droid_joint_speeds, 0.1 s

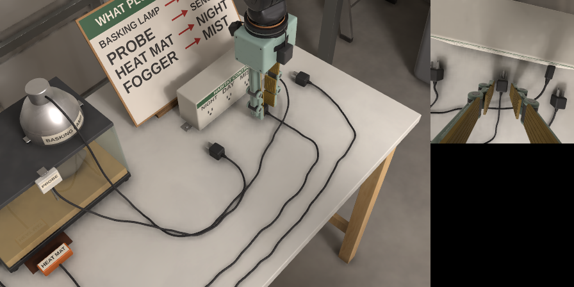R joints 12 51 98 0 30 -17, 822 -175 40, 0 0 -100, 8 -100 0, 40. Torso joints 163. Camera 299 456 943, 46 -41 -79, -71 -70 -6

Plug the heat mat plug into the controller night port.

[0.00, 0.00, 0.03, 0.00, -0.04, 0.00, 0.77, 0.000]
